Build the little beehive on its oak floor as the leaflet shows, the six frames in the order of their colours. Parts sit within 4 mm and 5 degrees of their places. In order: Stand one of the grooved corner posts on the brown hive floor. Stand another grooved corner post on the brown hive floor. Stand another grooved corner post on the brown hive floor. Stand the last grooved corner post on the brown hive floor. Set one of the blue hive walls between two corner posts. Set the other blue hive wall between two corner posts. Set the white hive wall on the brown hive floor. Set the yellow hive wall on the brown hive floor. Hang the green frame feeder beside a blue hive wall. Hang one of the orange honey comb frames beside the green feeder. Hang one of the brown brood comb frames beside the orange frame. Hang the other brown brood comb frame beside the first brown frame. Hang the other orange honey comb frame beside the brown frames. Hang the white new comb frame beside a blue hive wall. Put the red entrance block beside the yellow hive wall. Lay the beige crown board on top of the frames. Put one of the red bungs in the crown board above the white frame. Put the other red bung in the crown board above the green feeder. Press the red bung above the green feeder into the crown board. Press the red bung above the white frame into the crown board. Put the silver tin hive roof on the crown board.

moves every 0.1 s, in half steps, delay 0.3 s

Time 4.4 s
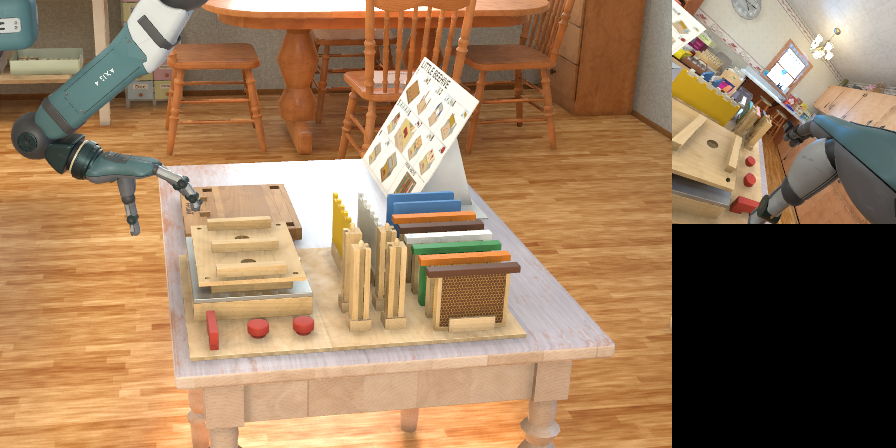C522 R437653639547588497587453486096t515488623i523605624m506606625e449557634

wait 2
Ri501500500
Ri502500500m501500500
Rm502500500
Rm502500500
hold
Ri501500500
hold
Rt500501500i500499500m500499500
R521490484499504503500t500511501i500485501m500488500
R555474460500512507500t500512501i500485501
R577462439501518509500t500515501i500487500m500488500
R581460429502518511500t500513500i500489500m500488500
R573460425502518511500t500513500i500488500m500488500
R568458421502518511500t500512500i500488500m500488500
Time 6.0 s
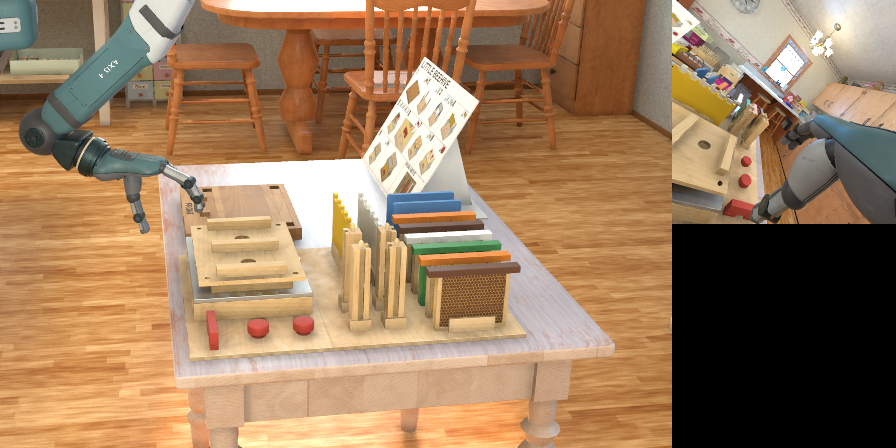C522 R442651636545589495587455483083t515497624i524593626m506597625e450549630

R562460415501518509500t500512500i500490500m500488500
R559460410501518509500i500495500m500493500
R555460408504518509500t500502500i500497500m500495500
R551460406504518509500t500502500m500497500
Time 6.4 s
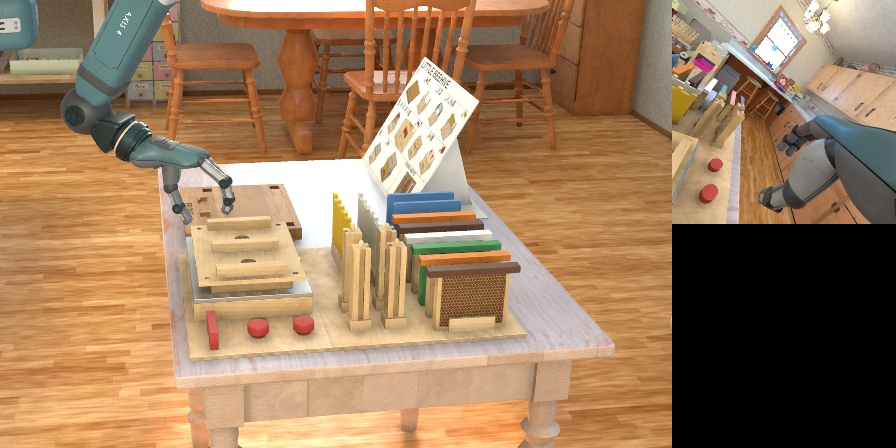C522 R458643620537592491587462470054t515512624i524579625m506583625e447524619

R544462403503516508500t500506499i500495499m500496499
R538462400503516508500t500500499i500499500m500499500
R532462399504516509500t500508499i500496500m500495499
R529462396504516509500t500498500i500502500m501500500
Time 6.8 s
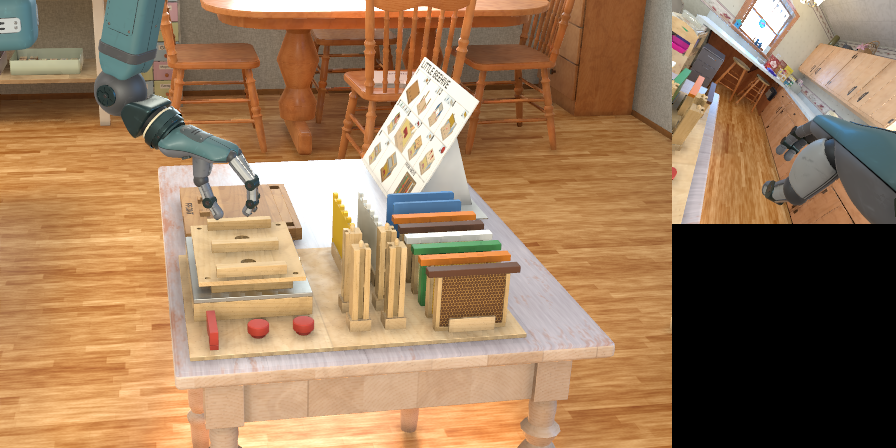C522 R470635601530595489585468458041t515519625i524574625m506575625e438506611

R523464395503516508500i500502500m500501500
R519464393504516507500t500496501
R515464393504516507500
R509462392504516507500
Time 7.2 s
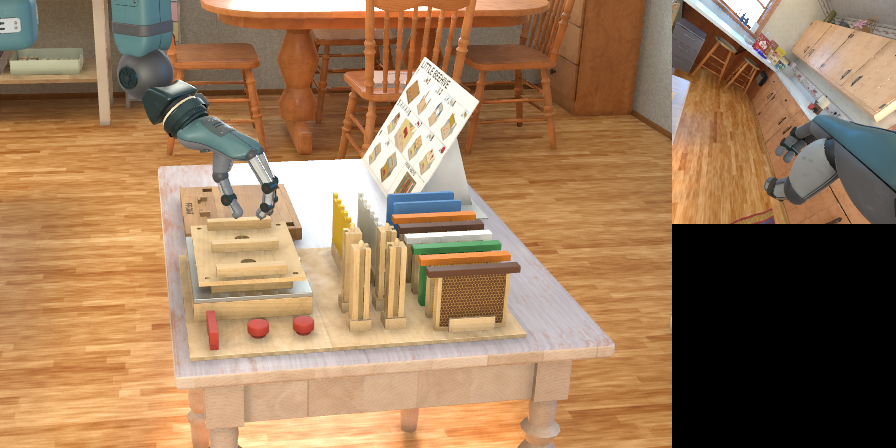C522 R477627580522597488581475448032t515524624i524571625m506571625e429496605

R505464392504514507500
R502464392504514507500
R496464391504514507500
R490464392504514507500
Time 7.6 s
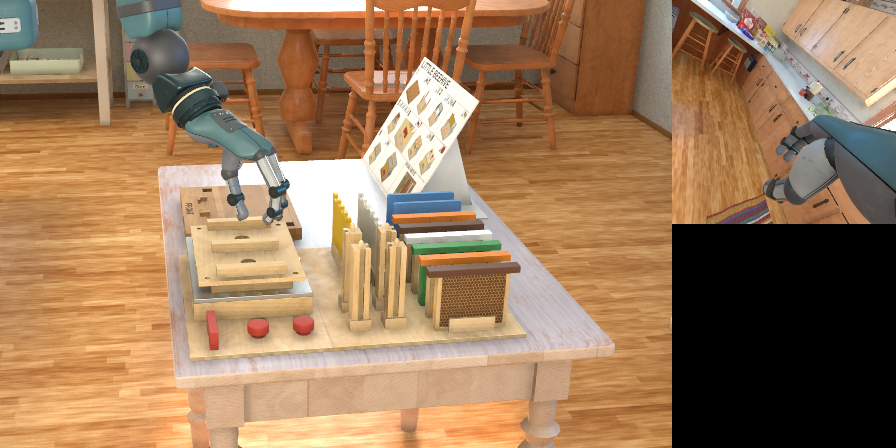C522 R481619558516598489576481438038t515520625i524573625m506573625e422492599

R486464393504514507500
R483466392506514506500
R480466394505514504500
R475466395505514504500
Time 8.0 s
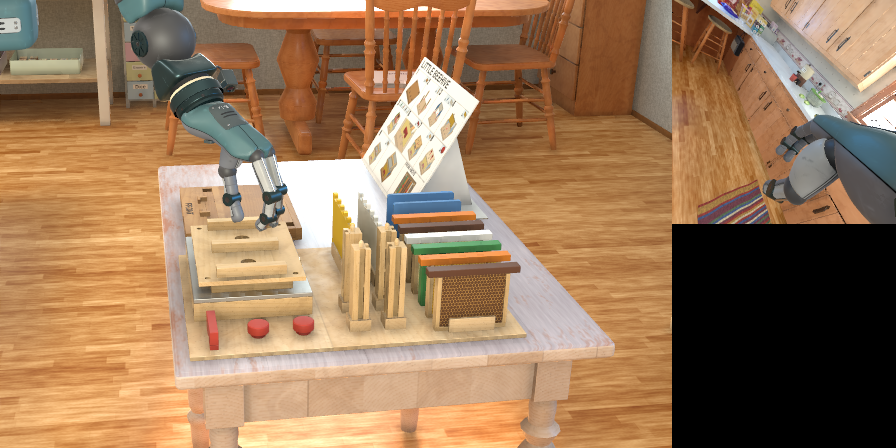C522 R480612535509599492570488429038t515520625i524573625m506573625e417491593

R471466395505514504500
R466466396505514504500
R465466397505512504500
R461466399505512504500
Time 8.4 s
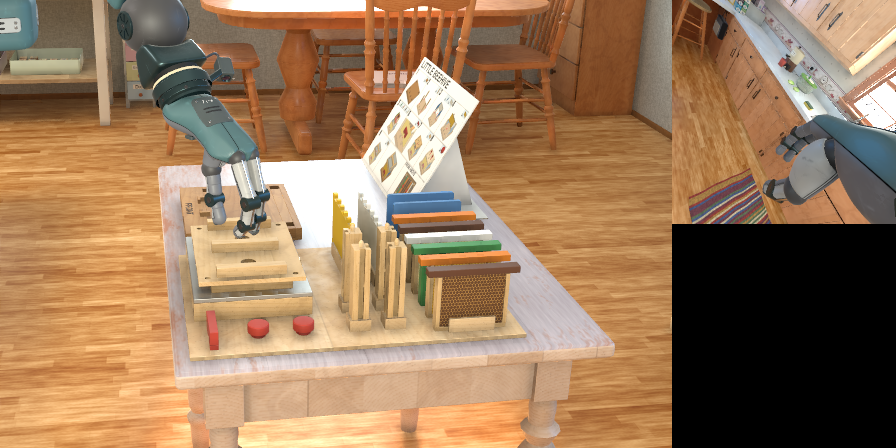C522 R477604513505600495562493422038t515520625i524573625m506573625e412495587

R468474423504510502500
R482488464501504502500
hold
hold
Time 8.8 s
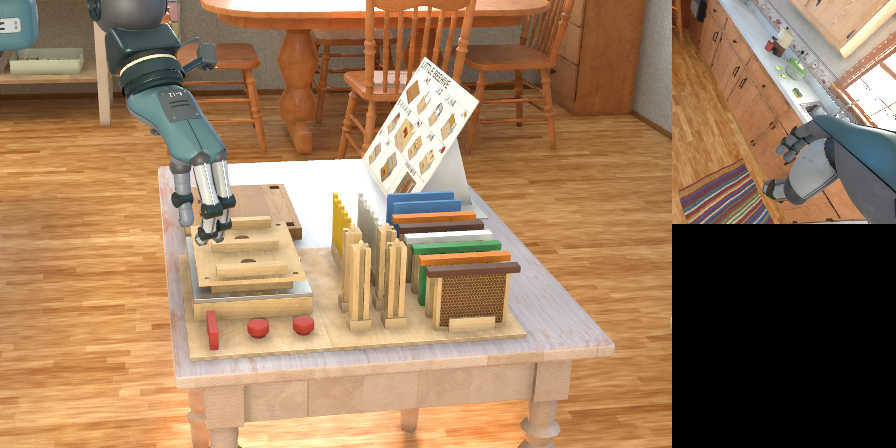C522 R470597492501600499554499416038t515520625i524573625m506573625e408502579

hold
B499500505
B497500513
B494500522
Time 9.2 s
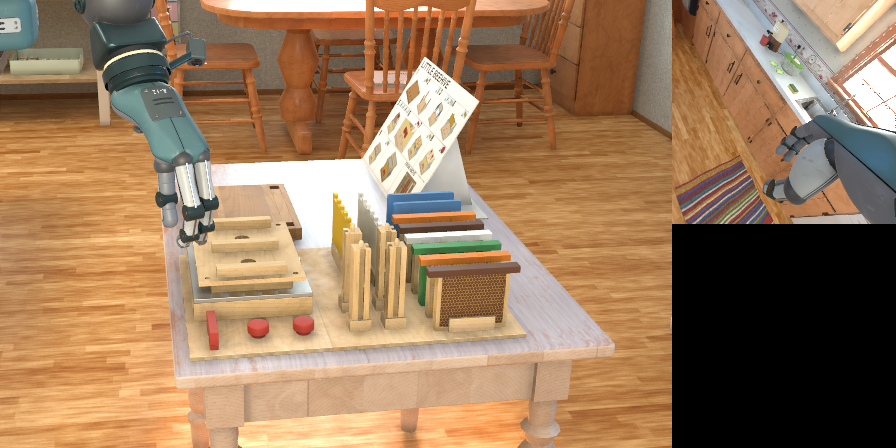C522 R467596487500600500553500415038t515520625i524573625m506574625e407504577

R501500502 B492500531
B490500539
R501500502 B489500547
B487499554
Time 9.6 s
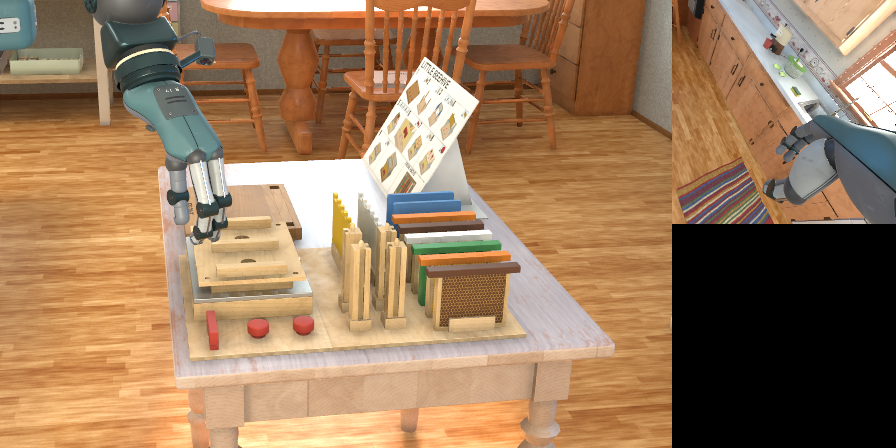C522 R471596491500600500555500417038t515520625i524573625m506574625e408504579

B485499561
B483499565
B482499570
R500500500 B481499576
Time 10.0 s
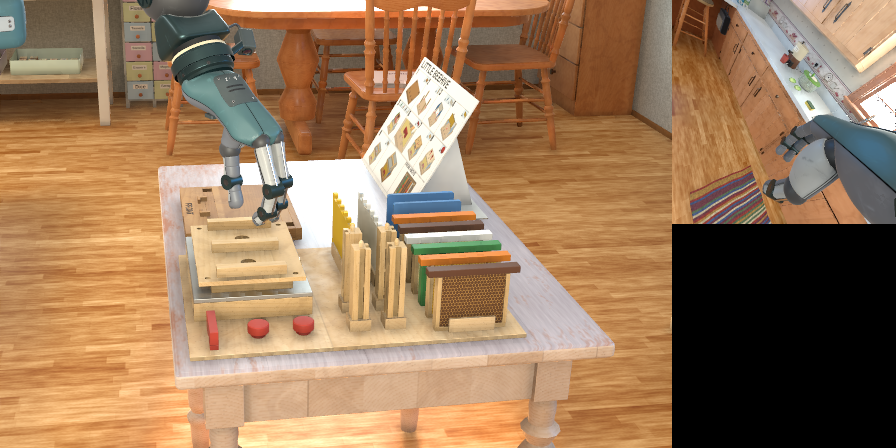C522 R486596506500600500566500425038t515520625i524573625m506574625e412504584

B480498579
R502500503 B480498582
B479498583
B479498583
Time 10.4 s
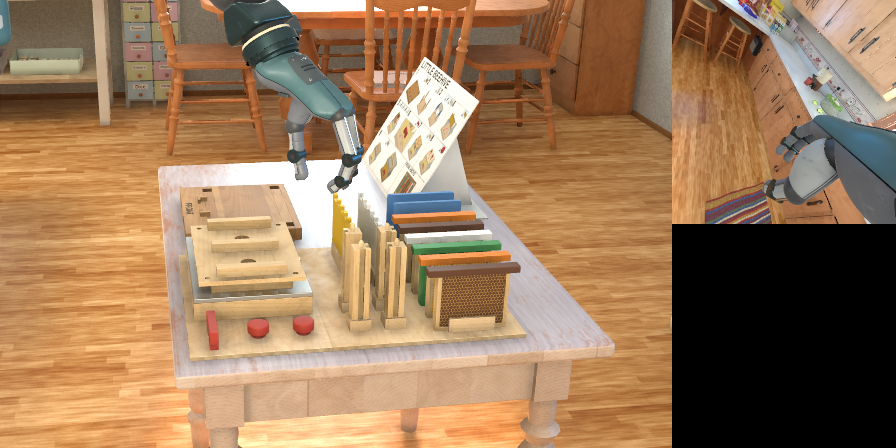C522 R503596531500600500580500440038t515520625i524573625m506574625e415504593

B479498584
B479498583
B479498582
B480498579
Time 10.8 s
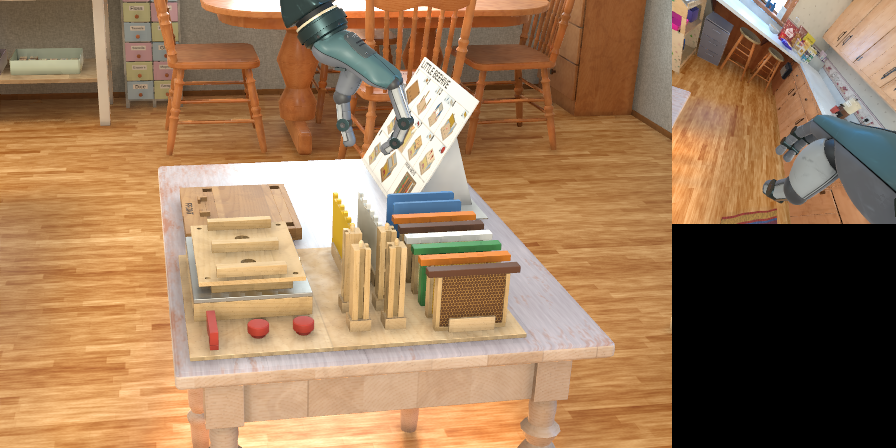C522 R517596567500600500592500462038t515520625i524573625m506574625e416504605

B482498574
R500500500 B483498569
B484499564
B485499559
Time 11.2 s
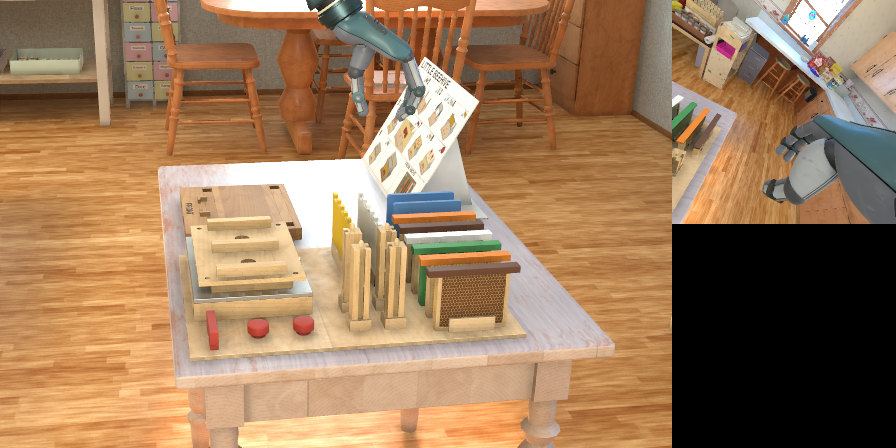C522 R522596604500600500599500485038t515520625i524573625m506574625e415504617

B486499553
R500500500 B488499547
B491499538
R500500500 B493499530
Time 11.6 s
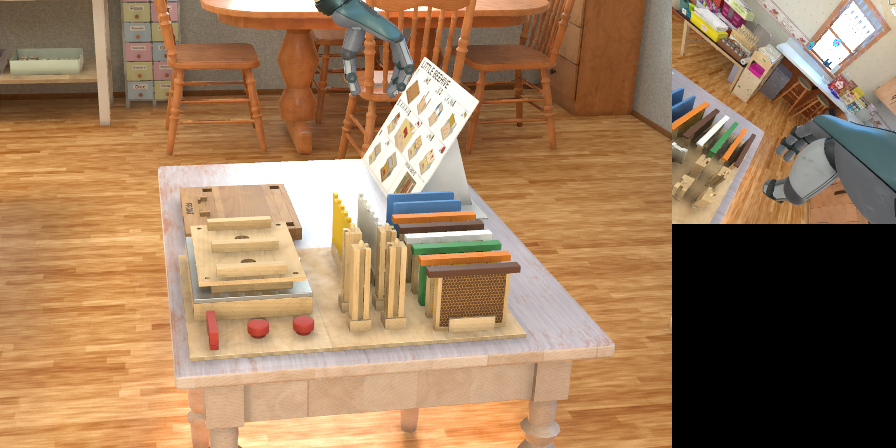C522 R519596634500600500600500504038t515520625i524573625m506574625e411504626

R500500500 B495499521
B497499513
R501498497
hold
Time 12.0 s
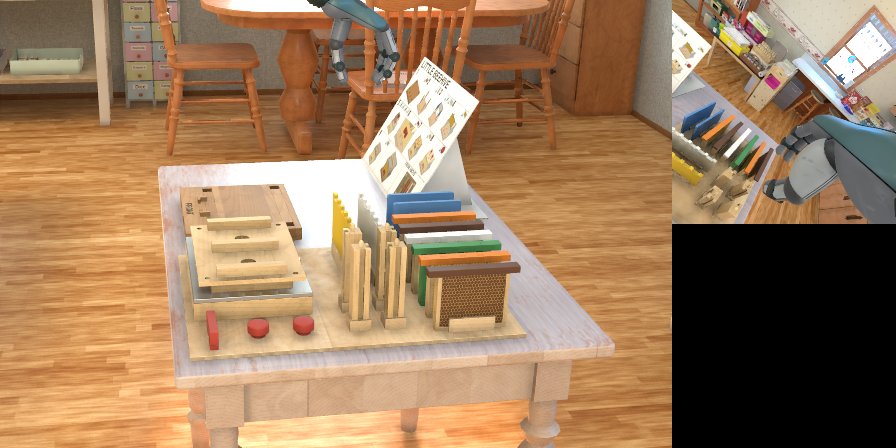C522 R515596651500600500599500516038t515520625i524573625m506574625e409504630

hold
R500500500 B500500500
R500504500
R500512500e500512500
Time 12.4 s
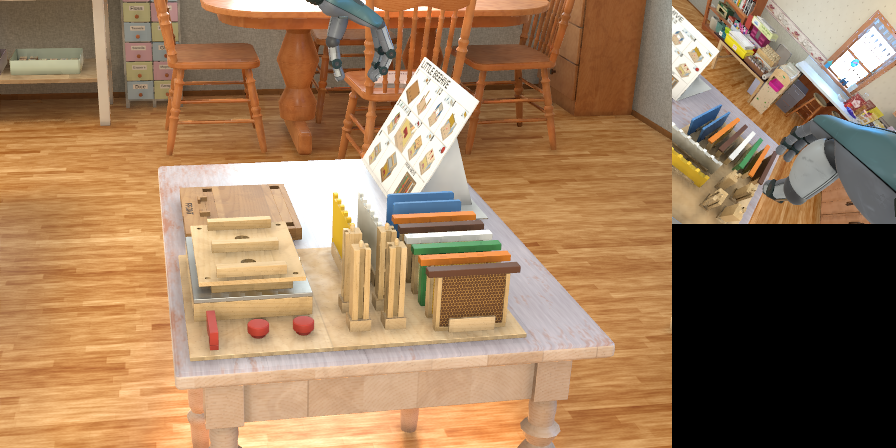C522 R514596654500600500598500518038t515520625i524573625m506574625e408504631

R500522500e500522500
R500532500e500532500
R500540500e500538500
R499550498e503544501
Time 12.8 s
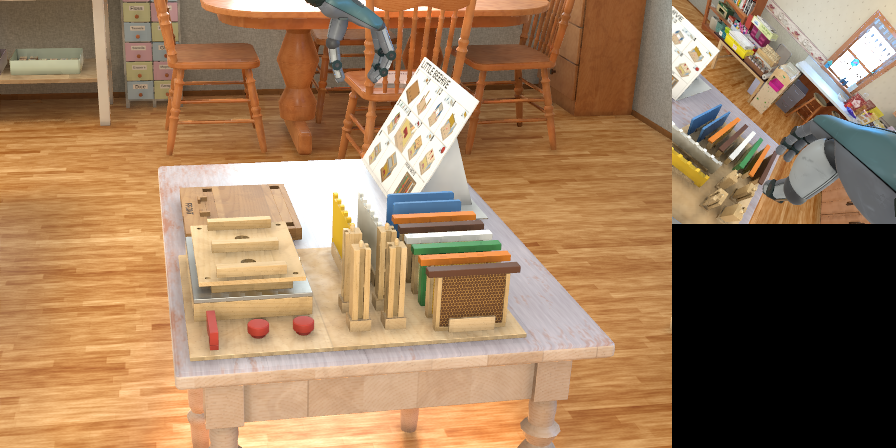C522 R514597654500600500598500518038t515520625i524573625m506574625e408505631

R500542500e500540500
R500540500e500540500
R498538501e500540500
R498542501e500542500
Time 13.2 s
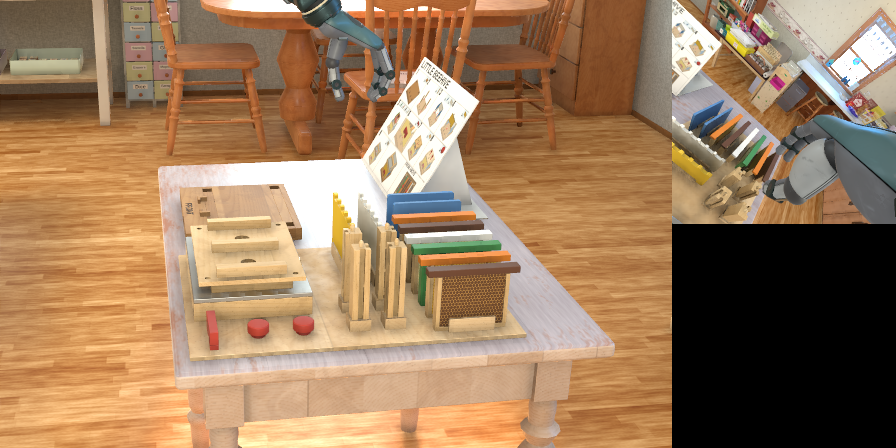C522 R514606654500600500598500518038t515520625i524573625m506574625e409513631

R500538500e500540500
R500540500e500540500
R500538500e500540500
R500542500e500542500
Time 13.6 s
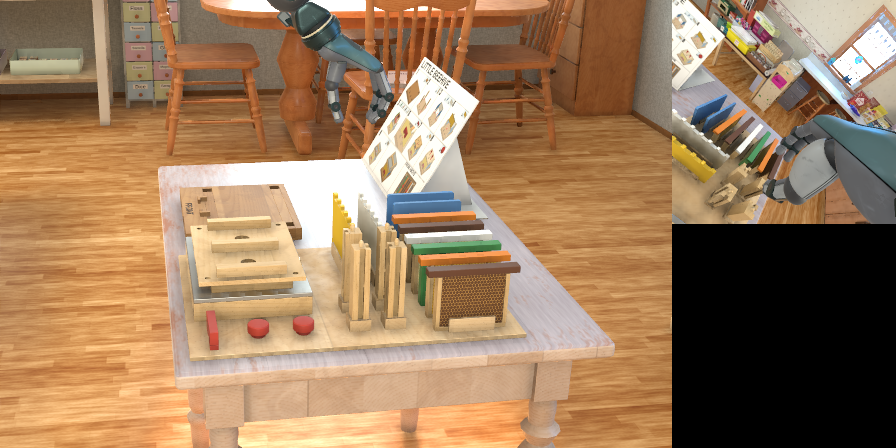C522 R514614654500600500598500518038t515520625i524573625m506574625e409522631

R500540500e500540500
R500538500e500538500
R500536500e500538500
R500536500e500538500
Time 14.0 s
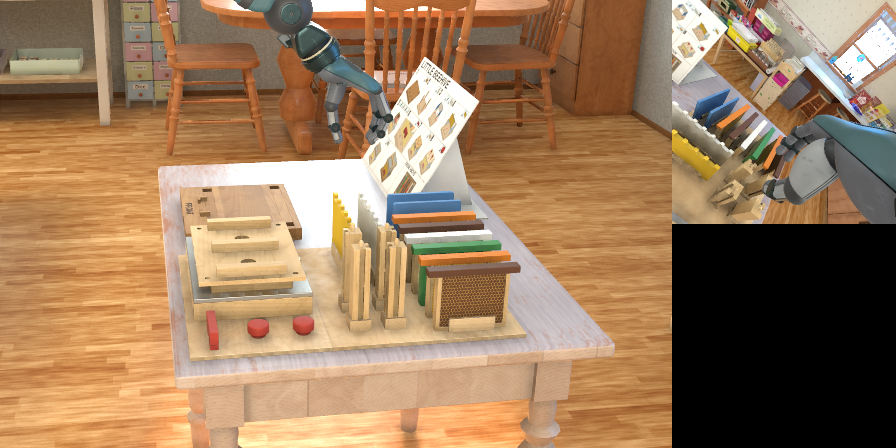C522 R514623654500600500598500518038t515520625i524573625m506573625e409531631

R499536498e499538498
R499540498e500540500
R500542500e500542500
R500540500e500540500
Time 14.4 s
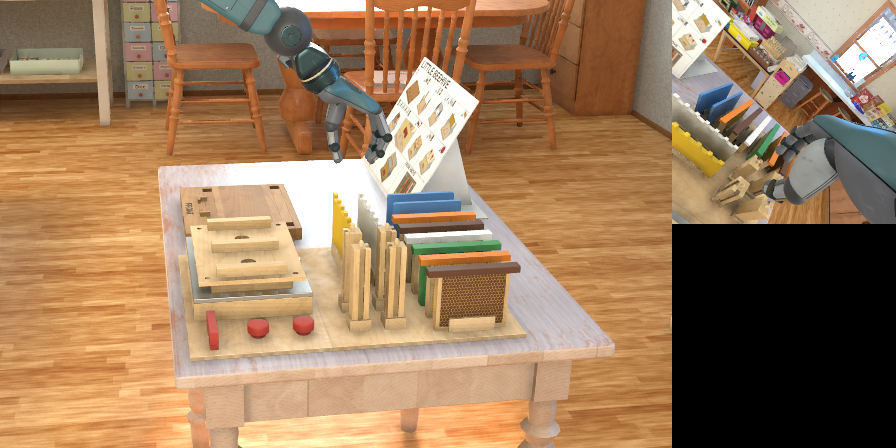C522 R514631654500600500598500518038t515520625i524573625m506574625e409539631

R500540500e500540500
R500538500e500540500
R500540500e500540500
R498538501e500538500
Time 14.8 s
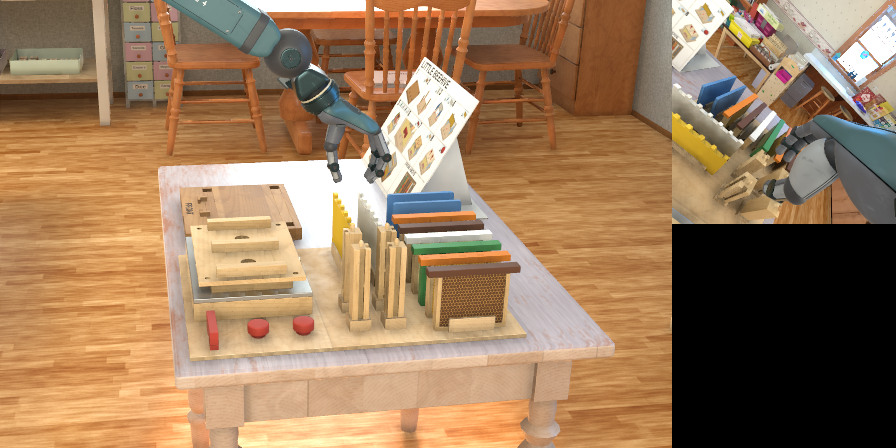C522 R514640654500600500598500518038t515520625i524573625m506574625e409547631

R498532501e497534499
R500518500e497526499
R500508500
hold
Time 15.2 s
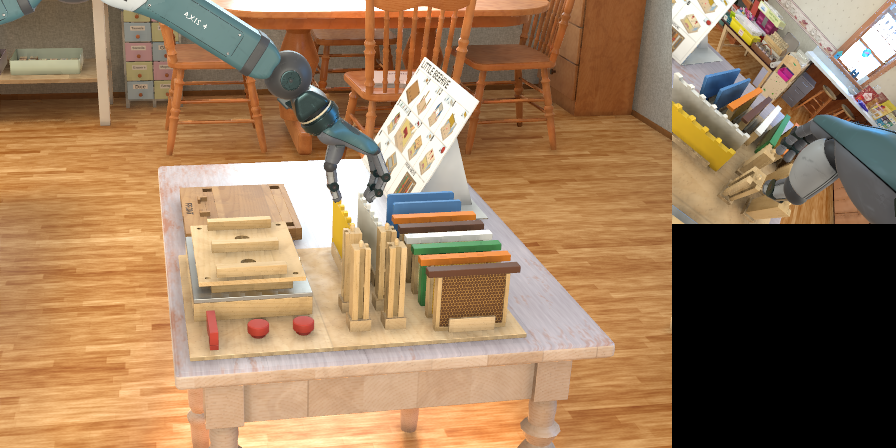C522 R514648654500600500598500518038t515520625i524573625m506574625e409556631

hold
hold
hold
R502528499
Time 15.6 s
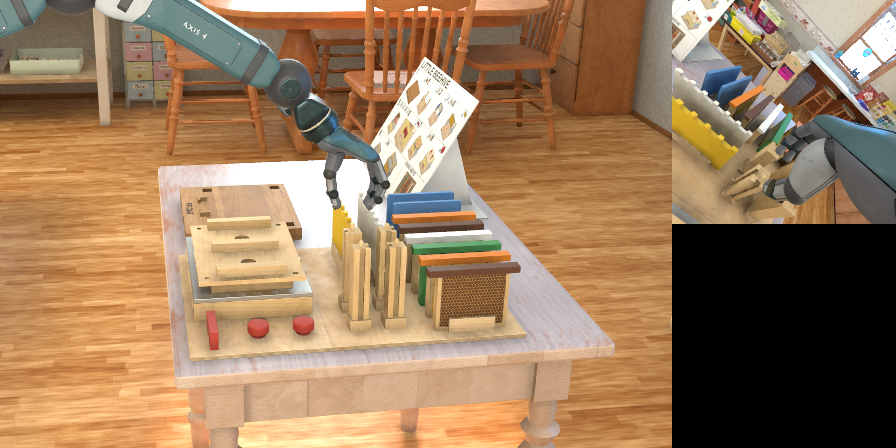C522 R514651654500600500598500518038t515520625i524573625m506574625e408559631

R502556499
R502564499
R500552500
R499542498500500500500
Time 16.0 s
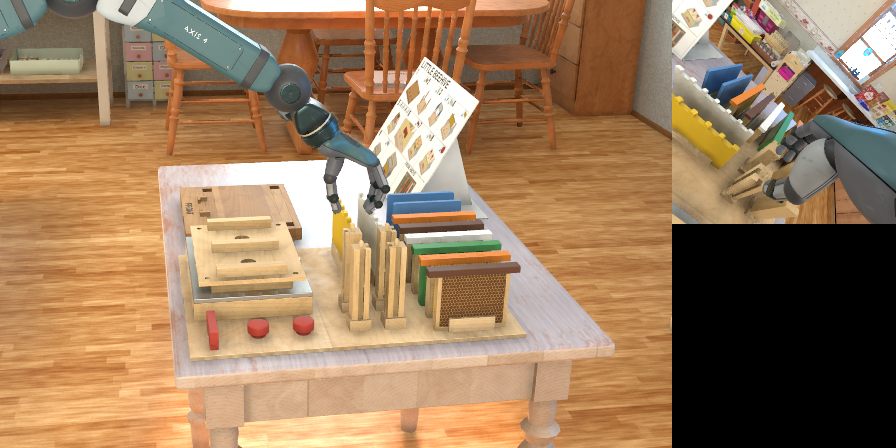C522 R514654654500600500598500518038t515520625i524573625m506574625e409560631

R500532500
R500518500
hold
hold
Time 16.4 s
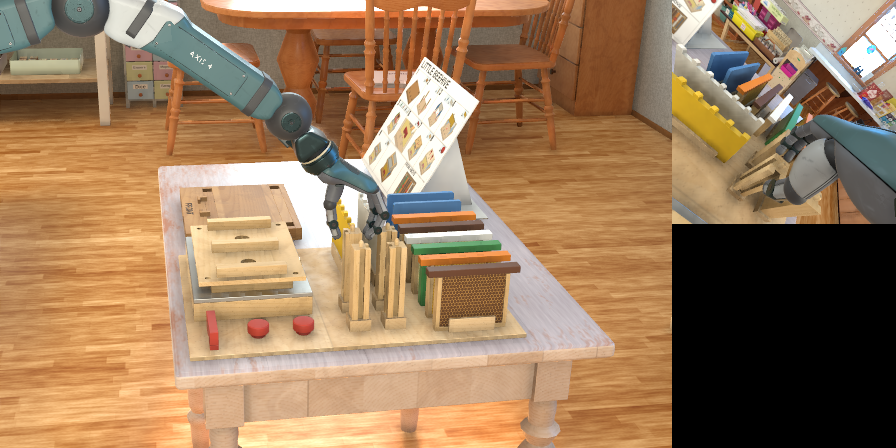C522 R514665654500600500598500518038t515520625i524573625m506573625e411567631

hold
R500502500t500506500i500496500m500496500
hold
Rt500506500i500496500m500496500
Rt500505500i500496500m500496500
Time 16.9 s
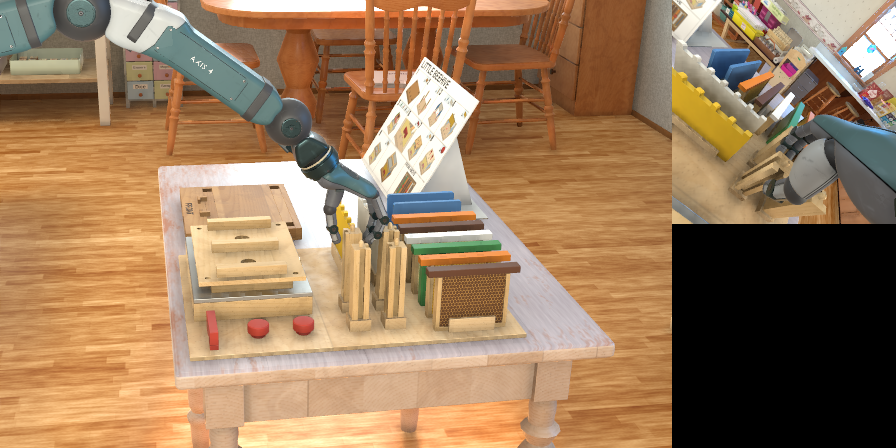C522 R514666654500600500598500518038t515520625i524573625m506573625e412569632

Rt500505500i500496500m500496500
Rt500505500i500496500m500496500
Rt500501499i501500500m501500500
Rt500508498i500497499m500497499
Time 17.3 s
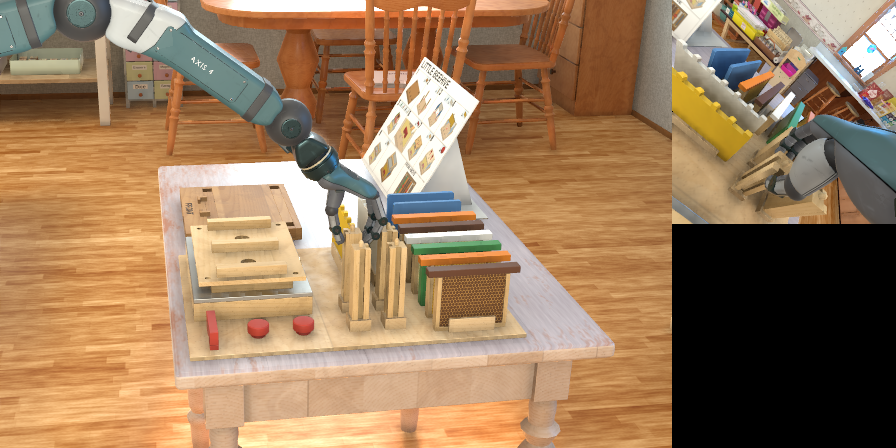C522 R514666654500600500598500518027t515527625i524569625m506569625e412569632

Rt501515495i499494498m500494497
Rt502520494i498491498m499491497
Rt502518494
Ri499490498m500491497
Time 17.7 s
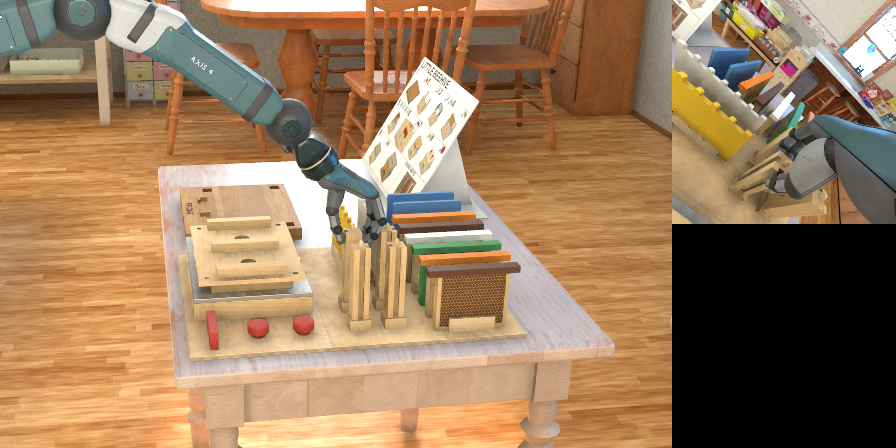C522 R514666654500600500598500518024t515528624i524567625m507567625e412569632

R500496500
R500478500
R499454498
R499430498
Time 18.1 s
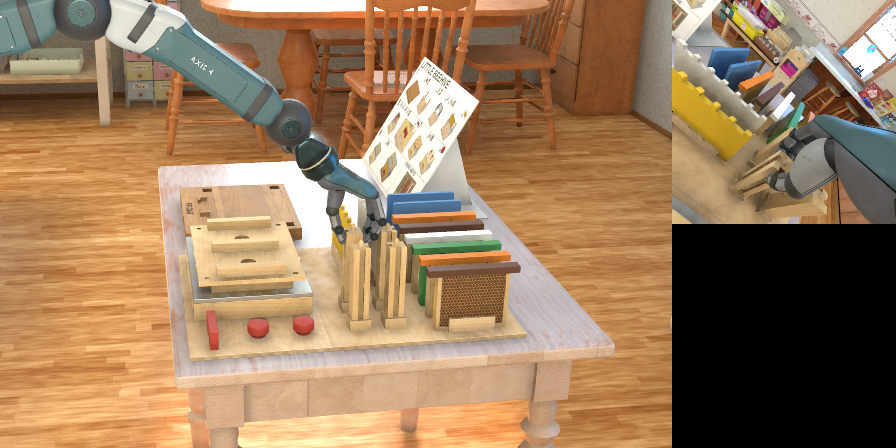C522 R514667654500600500598500518021t516531624i524566625m506566625e412569632

R500416500
R500404500
R500396500
R500392500
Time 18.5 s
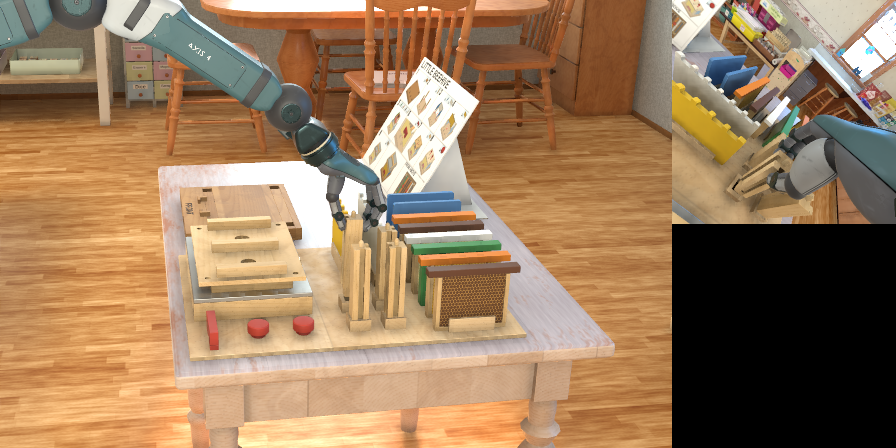C522 R514658654500600500598500518021t515530624i524566625m507566625e410563631

R498394494
R491410470499504503500
R482430443501508502500
R472462418500512500500
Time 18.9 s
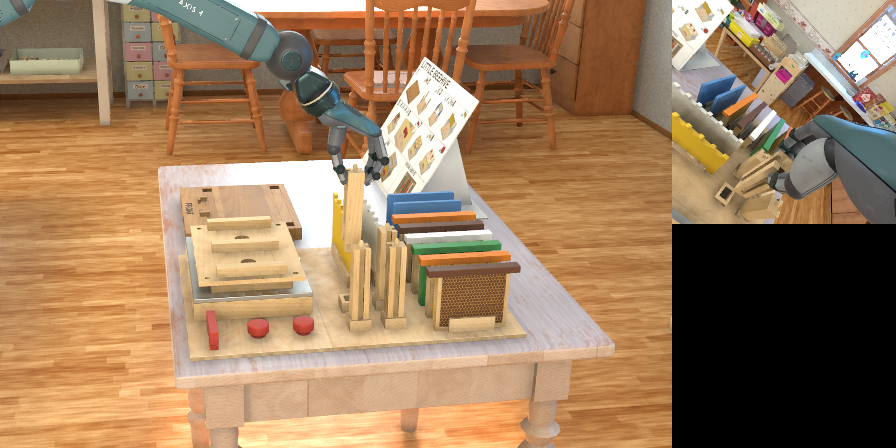C522 R514637654500600500598500518021t515530624i524566625m507566625e405553630

R466490406500514500500
R460504400500516500500
R461506406500514500500
R473504439498508501500
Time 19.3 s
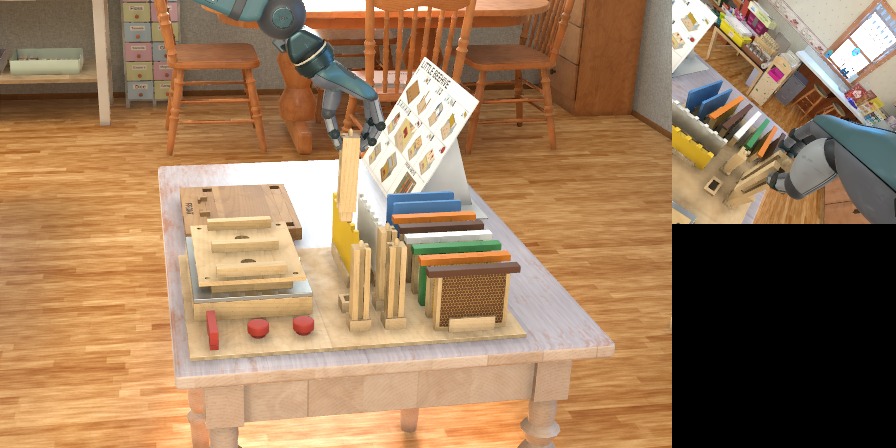C522 R511622643500600500599500513021t515530624i524566625m507566625e399542625

hold
hold
hold
hold
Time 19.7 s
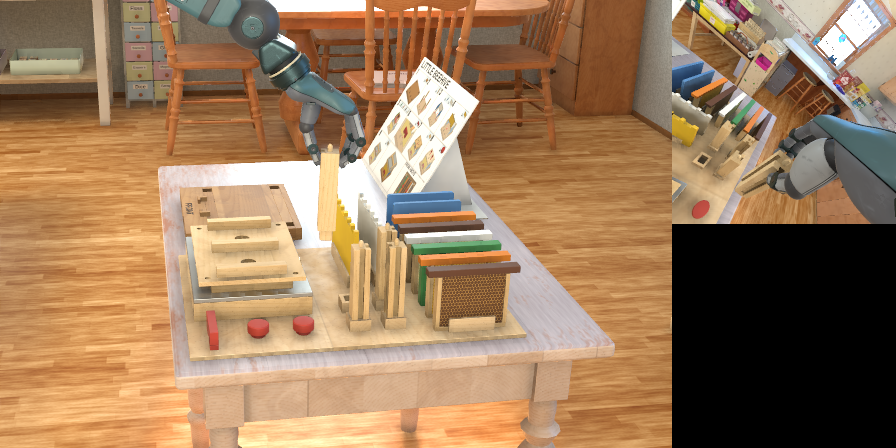C522 R503623626500600500600500503021t515531624i524566625m507566625e394535619

R499500498500502500500
R500500500 B502500501
B510500502
R500498500500500500500 B521500505
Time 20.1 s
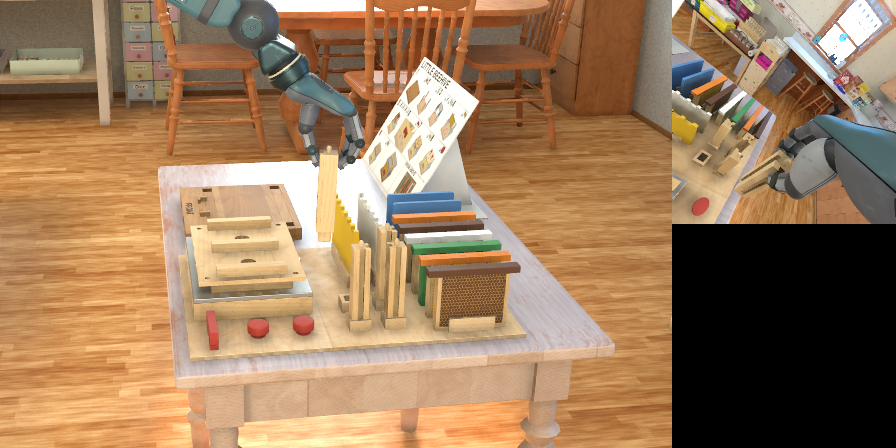C522 R503623625500600499600500504021t515531624i524566625m507566625e394535619

B532500509
R499500506 B542501513
B550501515
B557501515
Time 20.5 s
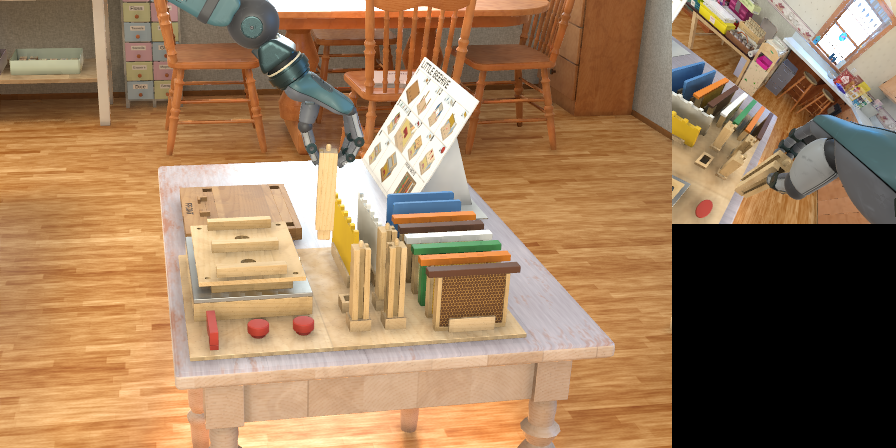C522 R503623629500600500600500503021t515531624i524566625m507566625e393535623

B563501515
B567501517
B569501517
Rt503517495i498490497 B568501518
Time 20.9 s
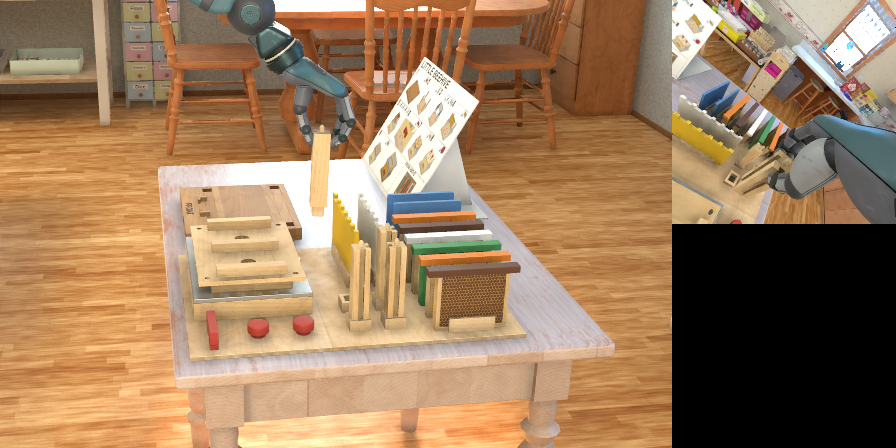C522 R500623657500600500600500507021t515531624i524566625m507566625e391535646

B566501517
B563501516
B557501514
B549501513
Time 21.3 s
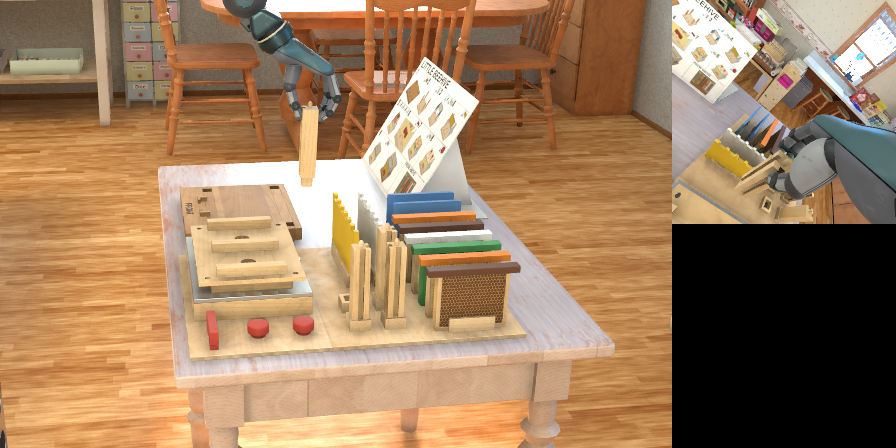C522 R494623694500600500599500512021t516530624i524566625m507566625e385535677

B541501510
B532500507
B521500504
B509500503
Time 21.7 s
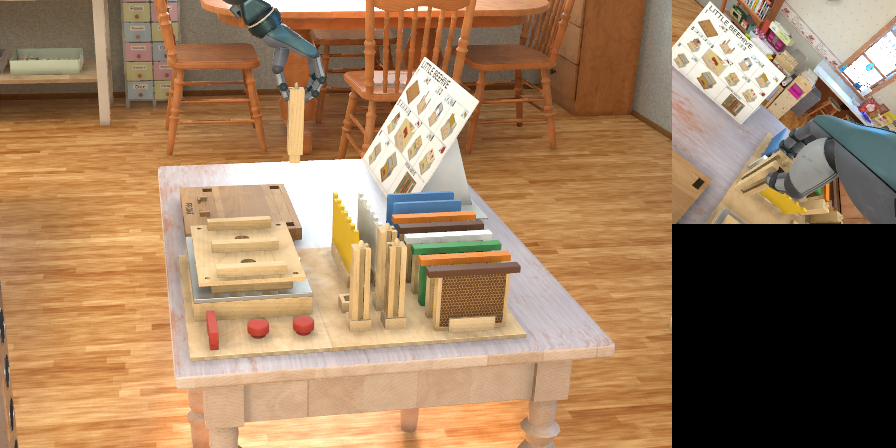C522 R487623726500600499599500517021t516530624i523566625m507566625e379535704

hold
hold
hold
hold
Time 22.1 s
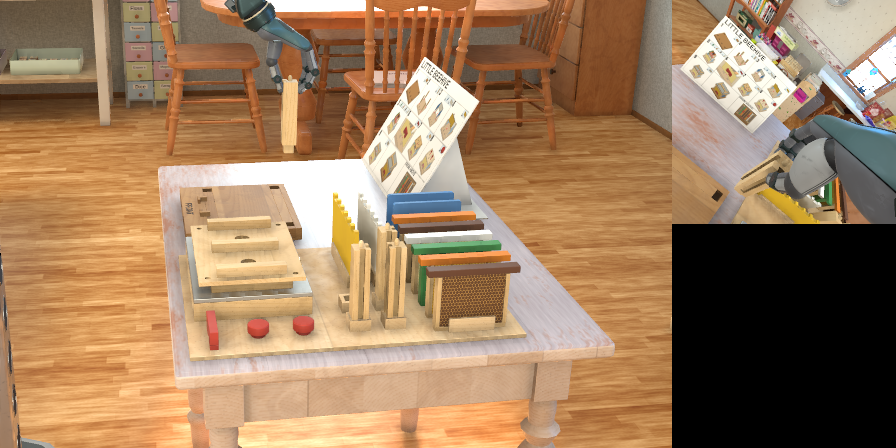C522 R484623738500600499598500518021t516530624i523566625m507566625e377535714

R498544504501500497500
R495590508501498497500
R495612510501498497500
R498608508t501517495m499492497
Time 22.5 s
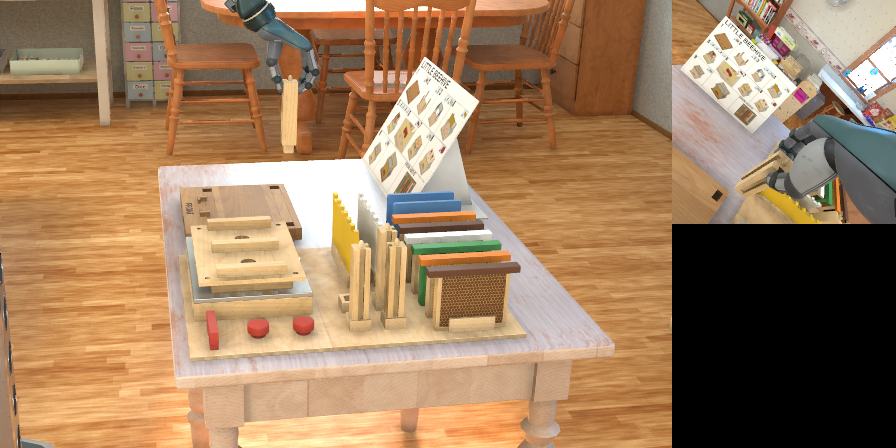C522 R484623738500600500598500519021t516530624i523566625m507566625e377535714

R498598504501500497500
R498586501
R498570501
R500554500
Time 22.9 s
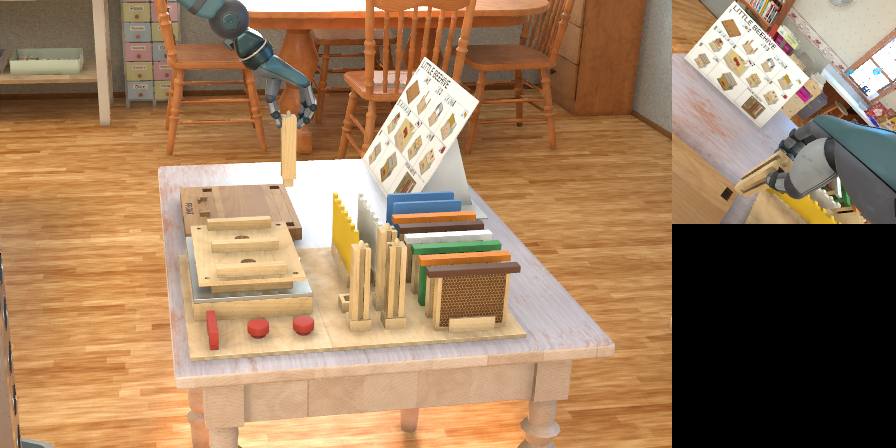C522 R483644739501600500598499519021t516530624i523566625m507566625e383543716

R500528500
hold
hold
hold
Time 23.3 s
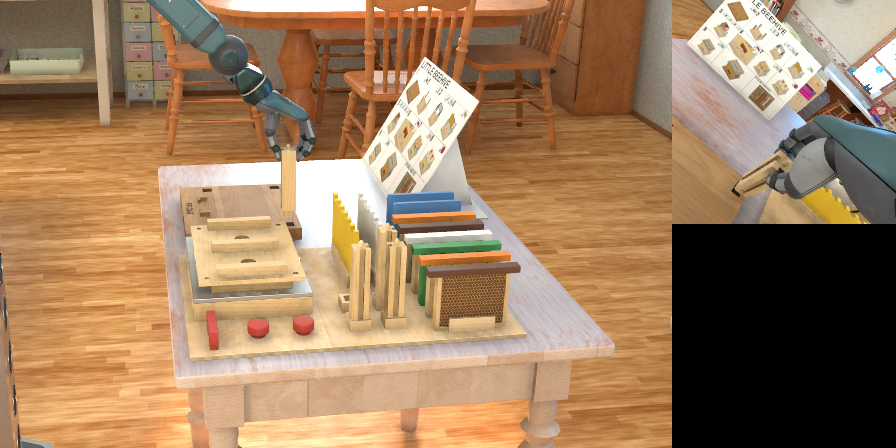C522 R483659740502600500598498519021t516530624i523566625m506566625e388551717

R500500500
R500504500
R499508498
R501512497
R502512499
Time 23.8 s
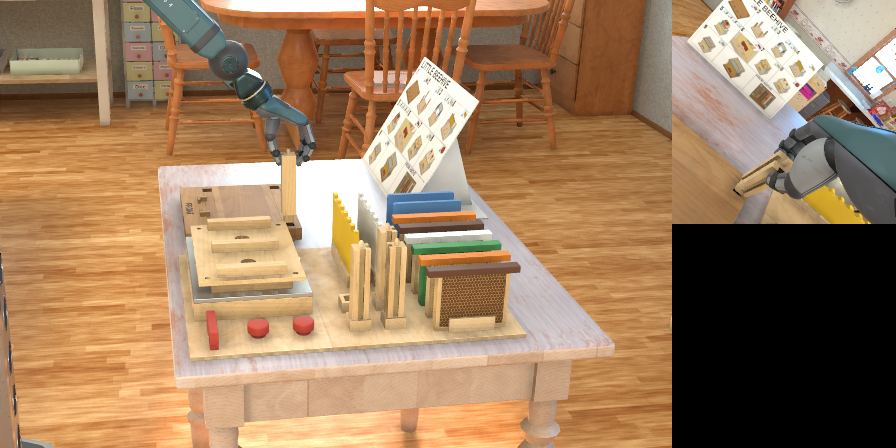C522 R483661740502600500598498519021t516530624i523566625m506566625e389552717

R500512500
R498510501
R500510500
R500510500t500517495i499491497
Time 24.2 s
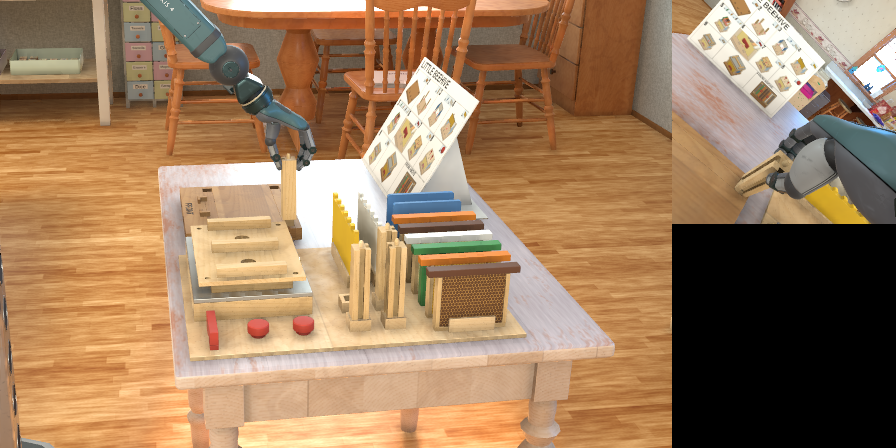C522 R484663739502600500598498519021t516530624i523566625m506566625e389553717

R500512500
R499510498
hold
R500500500
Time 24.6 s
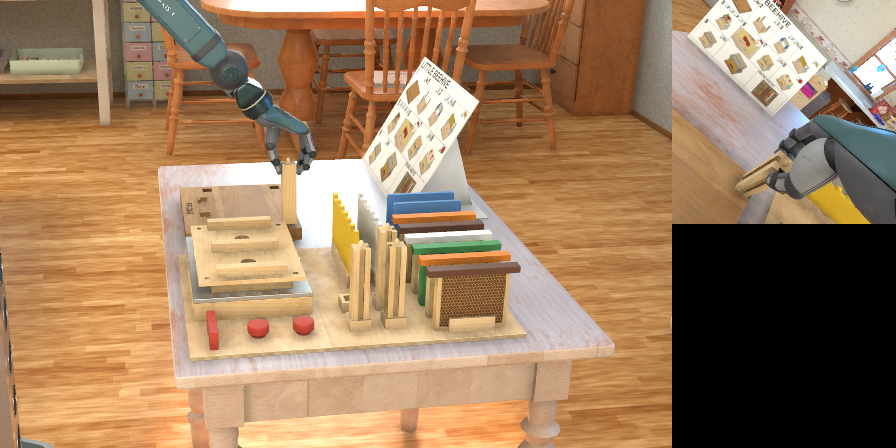C522 R483666739502600500598498519021t515530624i523565625m506566625e390555717

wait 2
Rt501510498i500495499m500496499
Rt500501500i500499500m500499500
Rt500498500i500502500m500502500
Rt500497500i500504500m500504500
